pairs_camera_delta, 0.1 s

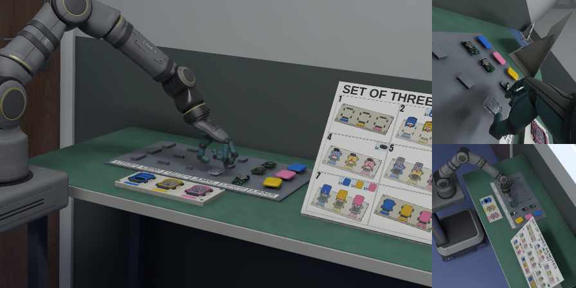R 0 51 1709, -6 97 25, 88 17 -44, 23, tips 13 15 91, 14 64 92, 5 37 62. Base. Camera 503, 6 -97 -25

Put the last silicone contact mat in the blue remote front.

position x=+1 y=+2 z=+5 rotation rx=+0.3 ry=-0.1 rz=-0.2 grip=+1 thumb thumb_x=+0 thumb_y=+0 thumb_z=+0 index index_x=+0 index_y=+0 index_z=+0 middle middle_x=-1 middle_y=+0 middle_z=+0 | base forward=+0 left=+0 turn_left=+0.0
